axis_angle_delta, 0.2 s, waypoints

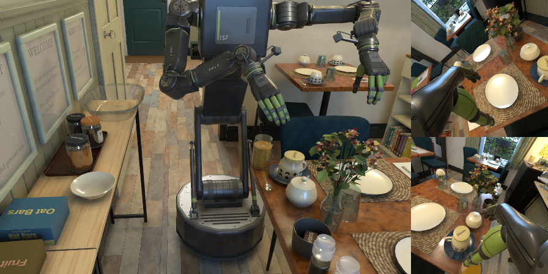R 486 88 975, 7 41 -91, 99 7 11, 96, tips 15 -12 123, 21 106 124, 4 106 125, -13 107 122, -28 103 103. L 470 376 1030, 1 -1 -100, -100 0 -1, 90, tips 15 6 124, 24 -99 125, 7 -100 126, -10 -40 66, -22 -39 59. Camera 1405 -245 1365, -89 9 -45, 9 100 2

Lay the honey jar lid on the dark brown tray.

right position: 0.8 0.5 -0.2; rotation: -0.96 -0.02 0.29 8.6; thumb: 0.0 0.0 0.0; index: 0.0 -0.1 0.0; middle: 0.0 0.0 0.0; ring: 0.0 0.0 0.0; little: 0.0 0.2 0.0
left position: 0.0 -0.1 0.0; gripper: 9.0; thumb: 0.0 0.0 0.0; index: 0.0 0.0 0.0; middle: 0.0 0.0 0.0; ring: 0.0 0.0 -0.1; little: 0.0 0.0 0.0
